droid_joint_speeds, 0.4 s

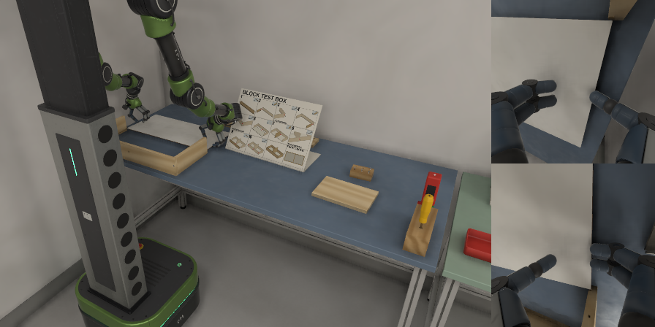R joints 4 13 52 60 -81 66, 497 -111 17, 0 33 -94, 0 -94 -33, 44, tips 0 -31 130, 12 30 131, -12 30 131. L joints 18 15 58 -21 -68 -100, 514 352 17, 0 -33 -94, -1 94 -33, 44, tips 0 31 129, 12 -30 130, -12 -29 130. Torso joints 757. Base. Camera -919 -1133 905, 75 43 -50, 50 -87 -1

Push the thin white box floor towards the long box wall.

[0.00, -0.02, 0.03, 0.00, -0.01, 0.01, 0.77, 0.000, 0.000, 0.000, 0.000, 0.001, -0.003, 0.000, 0.000, 0.000, 0.00, -0.02, 0.02, 0.00, 0.00, -0.01, 0.77, 0.000, 0.000, 0.000, 0.000, 0.000, 0.000, 0.000, 0.000, 0.000, 0.000, 0.000, 0.000, 0.000]
